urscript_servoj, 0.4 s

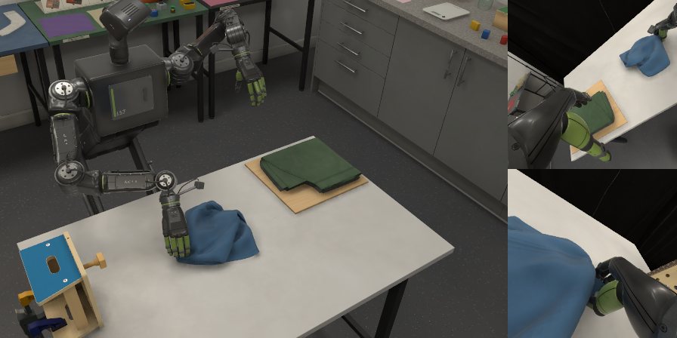R joints 66 20 -77 83 24 -80 83, 612 -76 18, 14 2 -99, 94 -31 13, 23, tips 16 34 121, 21 73 125, 4 72 124, -13 71 122, -28 73 109. L joints 60 117 -28 136 107 -71 31, 286 364 282, 0 0 -100, -100 0 0, 96, tips 15 12 123, 21 -106 124, 4 -106 125, -13 -107 122, -28 -104 102. Torso joints 319. Base. Camera 1728 -628 1315, -64 46 -62, 56 83 5
servoj([1.1524, 0.3463, -1.3414, 1.4508, 0.4179, -1.4018, 1.4425]) # right
rq_move(194) # right
set_thumb([0.016, 0.034, 0.121]) # right
set_index([0.021, 0.073, 0.125]) # right
set_middle([0.004, 0.072, 0.124]) # right
set_ring([-0.013, 0.071, 0.122]) # right
set_little([-0.028, 0.073, 0.109]) # right
servoj([1.0516, 2.0507, -0.4868, 2.3729, 1.8626, -1.2372, 0.5423]) # left
rq_move(0) # left
set_thumb([0.015, 0.012, 0.123]) # left
set_index([0.021, -0.106, 0.124]) # left
set_middle([0.004, -0.106, 0.125]) # left
set_ring([-0.013, -0.107, 0.122]) # left
set_little([-0.028, -0.104, 0.102]) # left
set_torso([0.319])
set_base([0.000, 0.000, 0.0000])

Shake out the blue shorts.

servoj([1.1500, 0.3442, -1.3424, 1.4474, 0.4224, -1.4013, 1.4404]) # right
rq_move(151) # right
set_thumb([0.015, 0.019, 0.124]) # right
set_index([0.021, 0.075, 0.126]) # right
set_middle([0.004, 0.073, 0.125]) # right
set_ring([-0.013, 0.075, 0.122]) # right
set_little([-0.028, 0.077, 0.109]) # right
servoj([1.0508, 2.0500, -0.4861, 2.3725, 1.8623, -1.2376, 0.5426]) # left
set_base([0.000, 0.000, -0.0001])
